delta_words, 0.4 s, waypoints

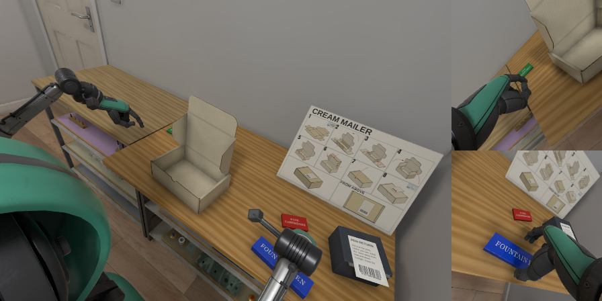R 234 543 266, -1 100 -1, 70 1 71, 72, tips 15 3 124, 23 91 126, 6 91 125, -10 40 66, -22 39 59. L -300 466 643, 3 100 4, -72 5 -69, 0, tips 33 -78 94, 28 -110 122, 5 -40 64, -10 -37 59, -22 -37 55. Base. Camera 1354, 9 62 78, 99 -14 0

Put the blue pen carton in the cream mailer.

R down 30 tipaway 0 open 1t500500500i500500500m500500500r500499499l501499499 L right 0t500500501i500500499m500500501r500500500l500500500 B500500500
